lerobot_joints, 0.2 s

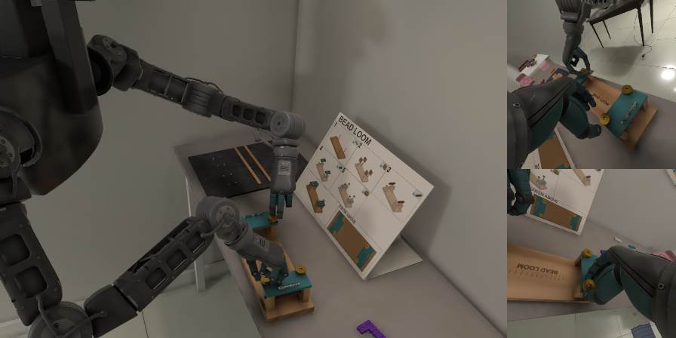R joints 28 29 -47 110 14 -81 49, 525 -102 95, 0 1 -100, 100 4 0, 19, tips 15 28 124, 24 61 125, 6 62 126, -10 43 55. L joints 46 36 -50 90 83 -75 -50, 529 115 128, -1 1 -100, -4 100 1, 38, tips 15 -20 124, 24 -73 125, 6 -74 125, -10 -40 66. Torso joints 412. Base. Camera 586 -791 866, -11 82 -56, 99 14 0
{"right_j1.pos": 28.4, "right_j2.pos": 29.1, "right_j3.pos": -47.3, "right_j4.pos": 110.1, "right_j5.pos": 13.7, "right_j6.pos": -81.2, "right_j7.pos": 48.9, "right_grip.pos": 19, "right_thumb_x.pos": 15.0, "right_thumb_y.pos": 28.1, "right_thumb_z.pos": 124.3, "right_index_x.pos": 23.7, "right_index_y.pos": 61.4, "right_index_z.pos": 125.4, "right_middle_x.pos": 6.5, "right_middle_y.pos": 61.9, "right_middle_z.pos": 125.5, "right_ring_x.pos": -9.8, "right_ring_y.pos": 42.8, "right_ring_z.pos": 55.3, "left_j1.pos": 46.3, "left_j2.pos": 35.9, "left_j3.pos": -50.2, "left_j4.pos": 90.2, "left_j5.pos": 83.2, "left_j6.pos": -74.7, "left_j7.pos": -49.9, "left_grip.pos": 40, "left_thumb_x.pos": 14.6, "left_thumb_y.pos": -20.2, "left_thumb_z.pos": 124.1, "left_index_x.pos": 24.1, "left_index_y.pos": -72.9, "left_index_z.pos": 125.0, "left_middle_x.pos": 6.0, "left_middle_y.pos": -73.5, "left_middle_z.pos": 125.1, "left_ring_x.pos": -9.9, "left_ring_y.pos": -40.4, "left_ring_z.pos": 65.7, "t1.pos": 411.5, "forward.pos": 0.0, "left.pos": 0.0, "turn_left.pos": 0.0}

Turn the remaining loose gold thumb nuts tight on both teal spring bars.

{"right_j1.pos": 28.4, "right_j2.pos": 29.0, "right_j3.pos": -47.2, "right_j4.pos": 110.1, "right_j5.pos": 13.7, "right_j6.pos": -81.2, "right_j7.pos": 48.9, "right_grip.pos": 4, "right_thumb_x.pos": 18.6, "right_thumb_y.pos": 43.1, "right_thumb_z.pos": 120.2, "right_index_x.pos": 22.1, "right_index_y.pos": 53.4, "right_index_z.pos": 122.6, "right_middle_x.pos": 6.3, "right_middle_y.pos": 55.0, "right_middle_z.pos": 122.5, "right_ring_x.pos": -9.8, "right_ring_y.pos": 42.0, "right_ring_z.pos": 55.9, "left_j1.pos": 46.0, "left_j2.pos": 36.6, "left_j3.pos": -50.0, "left_j4.pos": 92.0, "left_j5.pos": 83.2, "left_j6.pos": -74.9, "left_j7.pos": -48.8, "left_grip.pos": 40, "left_thumb_x.pos": 14.8, "left_thumb_y.pos": -20.0, "left_thumb_z.pos": 124.1, "left_index_x.pos": 24.0, "left_index_y.pos": -73.0, "left_index_z.pos": 125.0, "left_middle_x.pos": 5.9, "left_middle_y.pos": -73.6, "left_middle_z.pos": 125.1, "left_ring_x.pos": -9.9, "left_ring_y.pos": -40.2, "left_ring_z.pos": 65.2, "t1.pos": 411.5, "forward.pos": 0.0, "left.pos": 0.0, "turn_left.pos": 0.0}
